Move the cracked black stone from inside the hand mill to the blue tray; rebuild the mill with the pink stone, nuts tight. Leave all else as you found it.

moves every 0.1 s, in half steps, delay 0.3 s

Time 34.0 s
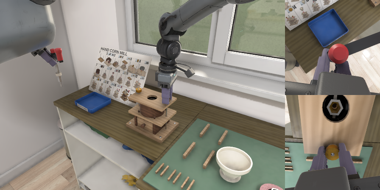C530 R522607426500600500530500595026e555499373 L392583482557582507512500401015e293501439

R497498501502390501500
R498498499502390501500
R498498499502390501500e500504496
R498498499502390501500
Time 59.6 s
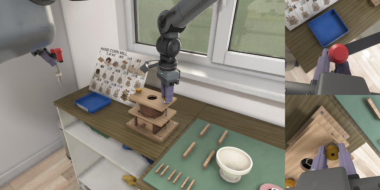C530 R521605426500600499533499406025e554492376 L392584482557582507512500401015e293501439

R502466501500502500500
R512456495500508500500
R523454488500520500500
R537468479500552500500
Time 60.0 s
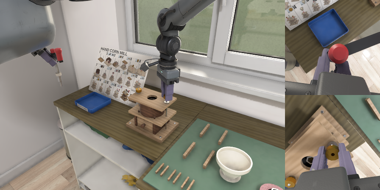C530 R521602426500600500533500406025e554492376 L392584482557582507512500401015e293501439

R551486471500584500500e512502445
R560508462500598500500e514514439
R565524461500600500500e512528438
R557534468500602500500
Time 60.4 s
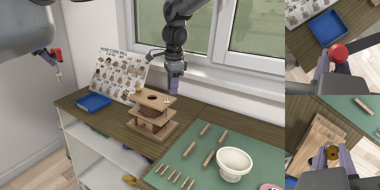C530 R528594423500600500505500400025e557489368 L392584482557582507512500401015e293501439

R543538476500602500500
R536544481500600500500
R537552479500600500500
R537558479500602500500
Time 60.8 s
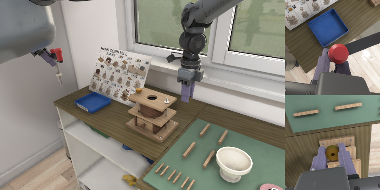C530 R540600415500600500434499425025e559493355 L392584482557582507512500401015e293501439

R537562479500602500500e499516497
R537564479500600500500
R537562479499600497500
R535560478499600497500
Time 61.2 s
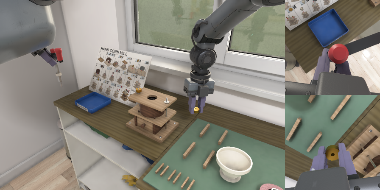C530 R548612410499600500400499492025e559498352 L392584482557582507512500401015e293501439

R530556483500598500500
R523546488500584500500
R516538493501562498500
R513544493501534498500
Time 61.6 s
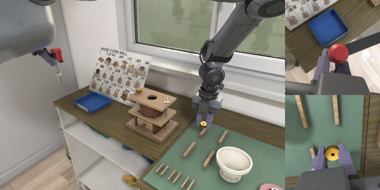C530 R556626405500600500423500563025e558503353 L392584482557582507512500401015e293501439

R511550492
R507548495e493520526
R503540499
R502528501
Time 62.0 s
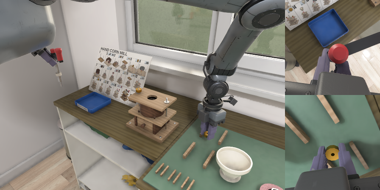C530 R560636403500600500453500588025e557509355 L392584482557582507512500401015e293501439

R501518498500500500500
R500508500
hold
hold
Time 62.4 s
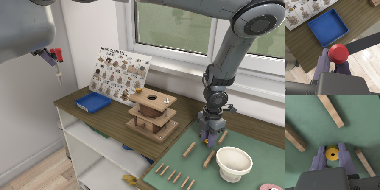C530 R561644403500600500452500588025e556513359 L392584482557582507512500401015e293501439

R499500502500500500510
hold
hold
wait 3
R500498500
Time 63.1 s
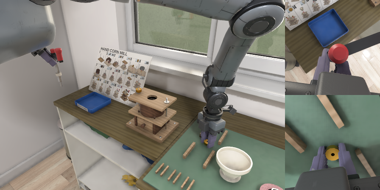C530 R561645403500600500452500588025e555514360 L392584482557582507512500401015e293501439

R500484500
R500464500
R498440503
R491422509500506500503
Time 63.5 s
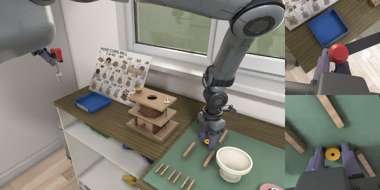C530 R560644403500600500452500588035e556514360 L392584482557582507512500401015e293501439

R479414518500534500500
R467412523499562502500
R459408528499574502500
R456406530500576500500
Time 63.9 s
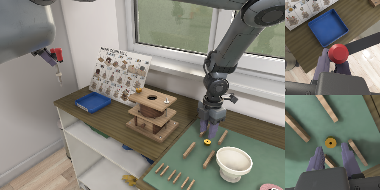C530 R559630404500600500457500590035e558507354 L392584482557582507512500401015e293501439

R451408534500576500500
R445414538499578502500e502476517
R432430547499582502500
R420448554499584502500
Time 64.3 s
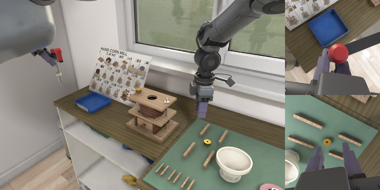C530 R550609410500600501510499599038e559501348 L392584482557582507512500401015e293501439

R410474558497582501500
R409490561497580501500
R408500563500578500500
R408502563500576500500e471512594
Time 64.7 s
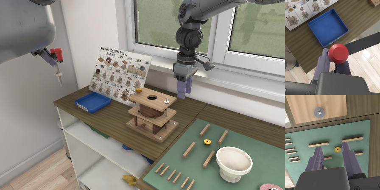C530 R535596421500600501566499575038e559498355 L392584482557582507512500401015e293501439

R406502562499574502500e463498599
R408500563500574500500e456488599
R414502560500572500500e451490592
R421502552500566500500e450504577
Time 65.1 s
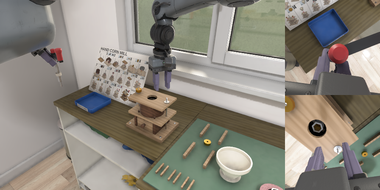C530 R514595434500600500596500527038e554501375 L392584482557582507512500401015e293501439

R441500540500550500500e462510552
R460500526502532501500e476506530
R482500513502516501500
hold
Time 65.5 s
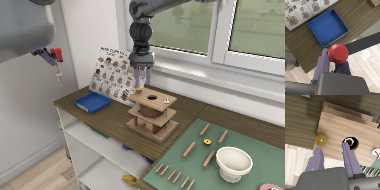C530 R496596446501600500597499476038e543500396 L392583482557582507512500401015e293501439

hold
hold
R502508501500514500500
R502516501500528500500
R500520500500534500500
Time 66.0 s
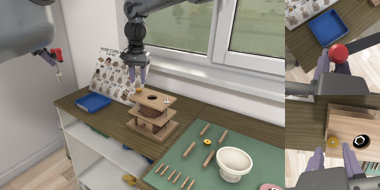C530 R492596449500600500594500466038e540501400 L392584482557582507512500401015e293501439

R498522499500536500500
R500526500500528500500
R500530500500516500500
R499530502
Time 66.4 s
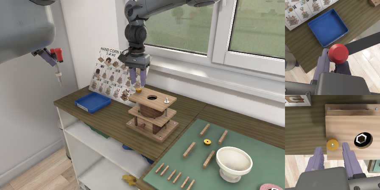C530 R492599449500600500587500450038e539504400 L392584482557582507512500401015e293501439

R500528500500502500500
R502518501
hold
hold
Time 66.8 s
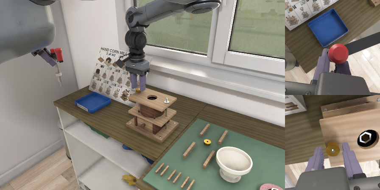C530 R492605449500600500579500438038e538508400 L392584482557582507512500401015e293501439

R500498500500500500462
hold
R500500500
hold
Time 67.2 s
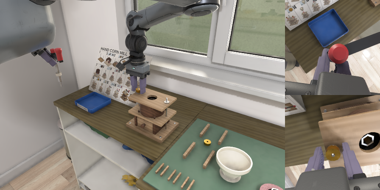C530 R492607449500600500579500438038e538509400 L392584482557582507512500401015e293501439

hold
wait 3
R500500500500468500500
R500500500500434500500e499484506
R500500500500410500500
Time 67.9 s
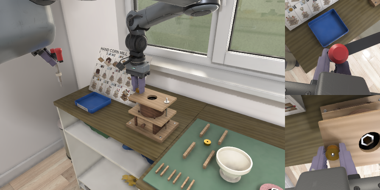C530 R492607449500600500578500438026e538509400 L392584482557582507512500401015e293501439

R500500500500398500500
R500500500500392500500e498476508
R500500500500390500500
R500500500500390500500
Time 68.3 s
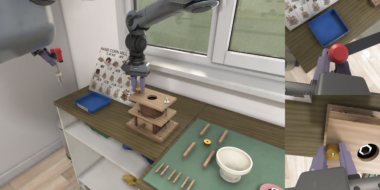C530 R492607449500600500597500476026e538507401 L392584482557582507512500401015e293501439

R500500500500390500500e494476510
R500500500500390500500
R500500500500392500500
R500500500500390500500e491474511
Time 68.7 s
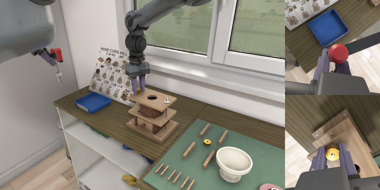C530 R492607449500600500584500555026e537502403 L392584482557582507512500401015e293501439

R500500500500390500500
R502500501500390500500
R502500501500390500500e498492503 Le500500500
R502500501500390500500
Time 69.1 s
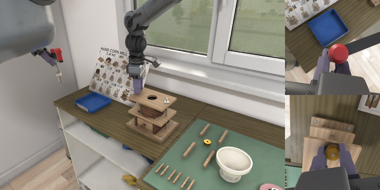C530 R492607449500600500516500599026e536497405 L392584482557582507512500401015e293501439

R502500501500390500500e500500500 Le500500500
R502500501500392500500
R502500501500392500500e500504500
R501500503500390500500
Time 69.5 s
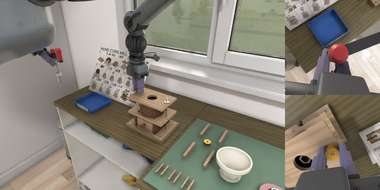C530 R492607449500600500437500578026e534493406 L392584482557582507512500401015e293501439

R499500502500390500500e501504498 Le500498500
R499500502500390500500
R499500502500390500500e500502500 Le500498500
R499500502500390500500
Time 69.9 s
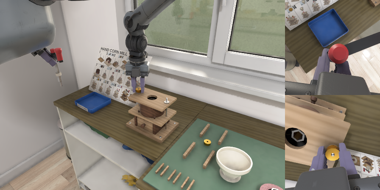C530 R492607449500600500400500507026e534493407 L392583482557582507512500401015e293501439

R499500502500390500500e500502500 Le500500500
R499500502500390500500
R499500502500390500500e501504498 Le500500500
R499500502500390500500
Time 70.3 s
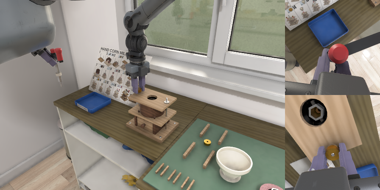C530 R492607449500600500428500431026e534493407 L392584482557582507512500401015e293501439

R500500500500394500500
R500500500500406500500
R500500500500424500500
R500500500500454500500
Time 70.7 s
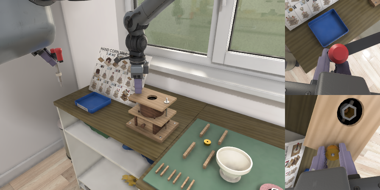C530 R492607449500600500503500400026e534493407 L392584482557582507512500401015e293501439

hold
hold
hold
R500500500500500500510
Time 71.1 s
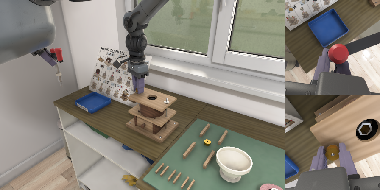C530 R492607449500600500555500417026e532490408 L392584482557582507512500401015e293501439

R500500500500500500508
hold
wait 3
R500500500500518500500
R500500500500548500500
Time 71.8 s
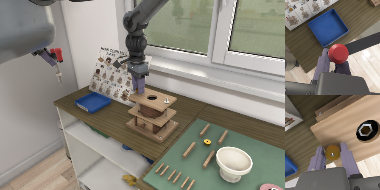C530 R492607449500600500556500417034e532490408 L392584482557582507512500401015e293501439

R499500502500576500500
R499500502500594500500
R499500502500606500500
R500500500500610500500
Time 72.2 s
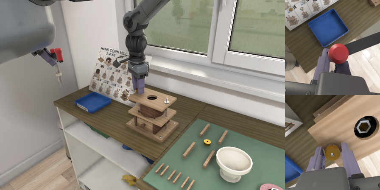C530 R492607449500600500541500409034e533491408 L392584482557582507512500401015e293501439

R500500500500610500500
R500500500500608500500e509520489
R500500500500608500500
R500500500500610500500
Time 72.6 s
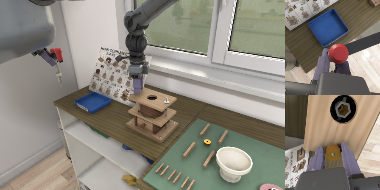C530 R492607449500600500466500406034e535497405 L392584482557582507512500401015e293501439

R500502500500610500500
R499500502500610500500
R499500502500610500500e500518496
R499500502500610500500
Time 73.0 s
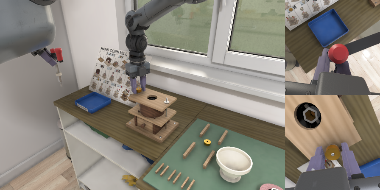C530 R492607449500600500408500461034e537502403 L392584482557582507512500401015e293500439

R500500500500610500500
R500500500500608500500
R500500500500608500500
R502500501500610500500e500514496
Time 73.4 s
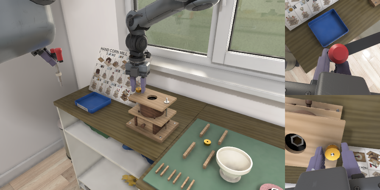C530 R492607449499600500409499542034e538506401 L392583482557582507512500401015e293500439

R500500500500610500500e499498502
R499498502500610500500e498496503
R499500502500610500500
R500502500499610502500e499498502
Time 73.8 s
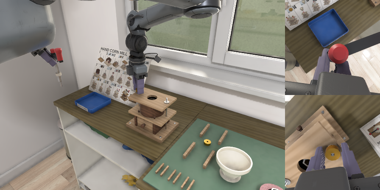C530 R492607449500600501470499595034e539511399 L392584482557582507512500401015e293500439

R500500500499608502500
R501498503500608500500e499500502
R500500500498610499500e498498503
R500500500500610500500e499498502
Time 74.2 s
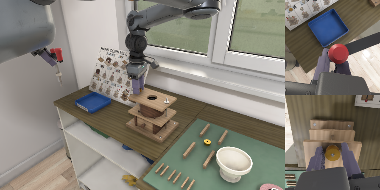C530 R492607449500600500551500586034e538510399 L392584482557582507512500401015e293500439

R500500500500610500500e502490501
R501500498500610500500
R499498502500602500500
R500500500500588500500e500512496
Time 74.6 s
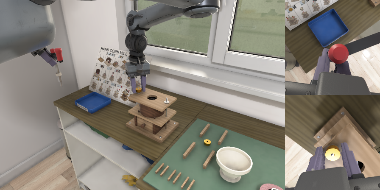C530 R492607449500600500598500521034e538510399 L392583482557582507512500401015e293500439

R500500500500560500466
R499500502500526500500
hold
R500500500500500500500
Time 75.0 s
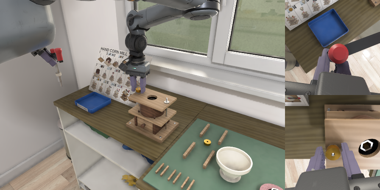C530 R492607449501600500585499448034e538512399 L392584482557582507512500401015e293500439

hold
hold
R500500500500484500500
R500500500500454500500
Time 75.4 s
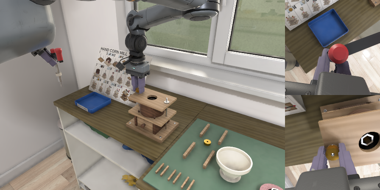C530 R492607449501600500579499438025e538512399 L392584482557582507512500401015e293500439

R499500502500424500500
R499500502500404500500e501478507
R500500500500394500500
R500500500500390500500
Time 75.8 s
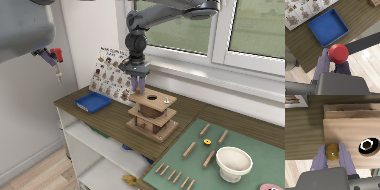C530 R492607449501600500591499459025e538512399 L392584482557582507512500401015e293500439

R500500500500390500500
R500500500499390502500e498478508
R500500500499390502500
R500500500500390500500
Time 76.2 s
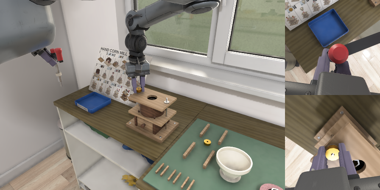C530 R492607449501600500593499536025e538508401 L392584482557582507512500401015e293500439

R500500500500392500500e494478510
R500500500500392500500
R500500500500390500500
R500500500500390500500e495472509
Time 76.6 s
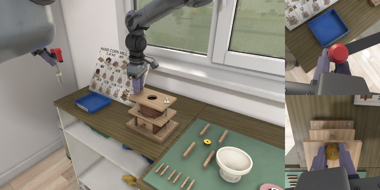C530 R492607449500600500536500593025e537503402 L392584482557582507512500401015e293500439

R500500500500390500500
R500500500500390500500
R500500500500390500500
R500500500500390500500
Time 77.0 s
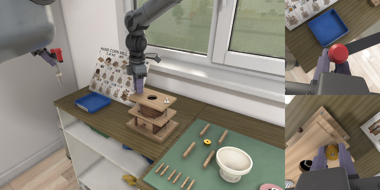C530 R492607449500600500455500589025e536498404 L392584482557582507512500401015e293500439

R500500500500390500500e495490504 Le500500500
R500500500500390500500e501504498 Le500500500
R500500500500390500500
R500500500500390500500e499502502
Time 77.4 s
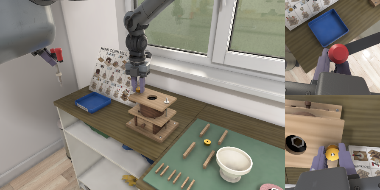C530 R492607449500600500404500527025e534493406 L392583482557582507512500401015e293500439

R500500500500390500500
R500500500500390500500e501504498 Le500500500
R500500500500390500500
R500500500500390500500e501502498 Le500500500
